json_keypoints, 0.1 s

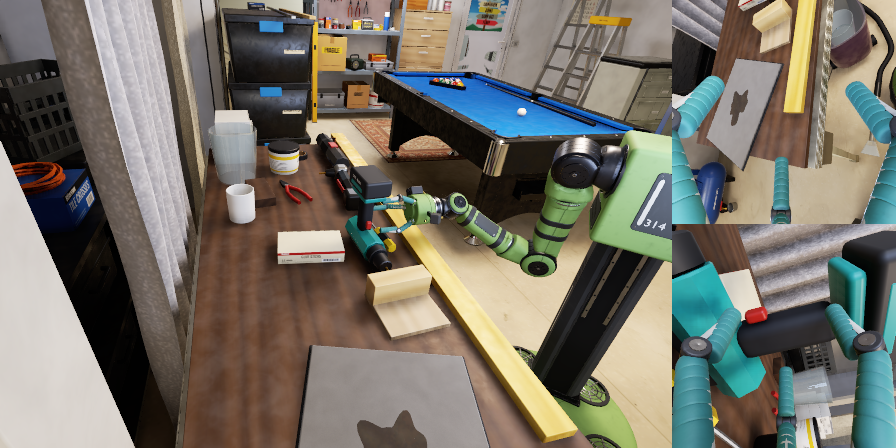R 246 -608 106, 75 -66 3, 18 25 95, 77. L 495 35 280, -19 -85 -49, -92 33 -22, 102. Camera 1042 -301 581, -75 -41 -52, -51 86 5
{"right": {"points": [155.2, -529.1, 101.7, 237.1, -620.0, 59.5, 254.5, -595.4, 151.7]}, "left": {"points": [517.4, 137.1, 339.2, 438.9, 55.1, 266.8, 550.9, 15.0, 293.5]}}

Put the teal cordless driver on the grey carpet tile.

{"right": {"points": [145.9, -526.5, 101.6, 232.1, -612.5, 57.8, 240.0, -598.7, 153.5]}, "left": {"points": [517.4, 136.8, 339.1, 439.0, 54.9, 266.7, 551.0, 14.8, 293.4]}}
